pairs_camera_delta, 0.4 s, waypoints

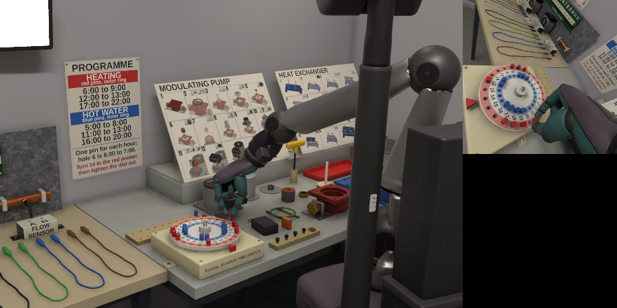R -6 134 1314, -2 96 29, -99 -6 16, 0, tips 15 36 124, 16 56 125, 7 45 63, -10 42 56, -22 41 51. Base. Camera 585, 1 -96 -28

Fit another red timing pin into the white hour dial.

position x=+1 y=+6 z=+2 rotation rx=-0.1 ry=-0.7 rz=-0.3 thumb thumb_x=+1 thumb_y=+10 thumb_z=-3 index index_x=+2 index_y=-10 index_z=-4 middle middle_x=+0 middle_y=-1 middle_z=+0 ring ring_x=+0 ring_y=+0 ring_z=+0 little little_x=+0 little_y=+0 little_z=+0
